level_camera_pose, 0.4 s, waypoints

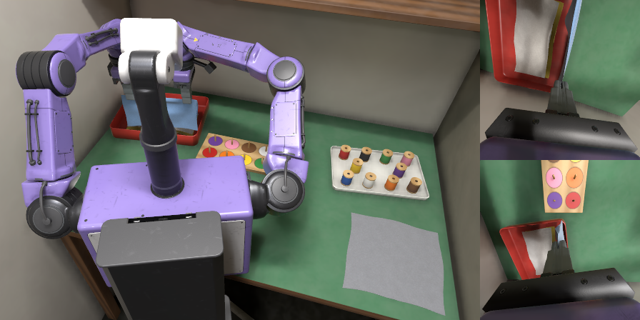R -159 703 974, 1 100 2, -9 2 -100, 2. L -344 703 990, 0 100 2, -8 2 -100, 2. Base. Camera 1699, 1 71 70, 100 -2 0
R460676493501600502491502400002 L414676497500600502492502400002 B500500500

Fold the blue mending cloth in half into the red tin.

R460675506502599516490516402000 L413675511502599516490516402000
